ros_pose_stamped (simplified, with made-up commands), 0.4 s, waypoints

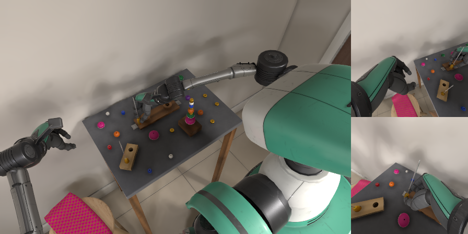R 573 141 85, -7 40 -91, 99 16 -1, 4, tips 15 32 124, 16 59 125, 6 44 64, -10 41 58, -22 41 52. L 528 390 221, 1 -42 -91, -100 0 -1, 13, tips 15 -27 124, 15 -66 125, 6 -44 74, -10 -40 66, -22 -39 59. Base. Camera 39 348 841, 48 -34 -81, -59 -81 -1
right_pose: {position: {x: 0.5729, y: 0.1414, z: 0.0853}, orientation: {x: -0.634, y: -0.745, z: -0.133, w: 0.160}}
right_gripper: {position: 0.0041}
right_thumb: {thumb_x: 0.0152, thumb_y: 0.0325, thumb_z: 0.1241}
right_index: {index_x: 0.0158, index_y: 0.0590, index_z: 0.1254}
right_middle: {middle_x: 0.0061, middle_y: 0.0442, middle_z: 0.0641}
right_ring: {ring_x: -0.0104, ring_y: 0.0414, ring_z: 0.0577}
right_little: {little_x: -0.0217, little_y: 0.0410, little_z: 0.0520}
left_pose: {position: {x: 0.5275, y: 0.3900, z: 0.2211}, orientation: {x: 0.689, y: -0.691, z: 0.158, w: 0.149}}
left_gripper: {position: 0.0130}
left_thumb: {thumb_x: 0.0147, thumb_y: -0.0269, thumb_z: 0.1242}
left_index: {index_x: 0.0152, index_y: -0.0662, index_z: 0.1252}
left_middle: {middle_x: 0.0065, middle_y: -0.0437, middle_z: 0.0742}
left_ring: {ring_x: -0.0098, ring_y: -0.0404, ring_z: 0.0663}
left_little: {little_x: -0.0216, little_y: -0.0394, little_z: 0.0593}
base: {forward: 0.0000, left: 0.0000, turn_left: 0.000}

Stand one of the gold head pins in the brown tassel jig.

right_pose: {position: {x: 0.6029, y: 0.1022, z: 0.0789}, orientation: {x: -0.568, y: -0.795, z: -0.121, w: 0.173}}
right_gripper: {position: 0.0000}
right_thumb: {thumb_x: 0.0154, thumb_y: 0.0394, thumb_z: 0.1226}
right_index: {index_x: 0.0168, index_y: 0.0520, index_z: 0.1233}
right_middle: {middle_x: 0.0060, middle_y: 0.0441, middle_z: 0.0639}
right_ring: {ring_x: -0.0101, ring_y: 0.0412, ring_z: 0.0579}
right_little: {little_x: -0.0212, little_y: 0.0406, little_z: 0.0522}
left_pose: {position: {x: 0.5274, y: 0.3901, z: 0.2211}, orientation: {x: 0.690, y: -0.691, z: 0.157, w: 0.150}}
left_thumb: {thumb_x: 0.0148, thumb_y: -0.0268, thumb_z: 0.1242}
left_index: {index_x: 0.0145, index_y: -0.0663, index_z: 0.1256}
left_middle: {middle_x: 0.0064, middle_y: -0.0436, middle_z: 0.0742}
left_little: {little_x: -0.0213, little_y: -0.0396, little_z: 0.0593}
base: {forward: 0.0002, left: 0.0000, turn_left: 0.000}
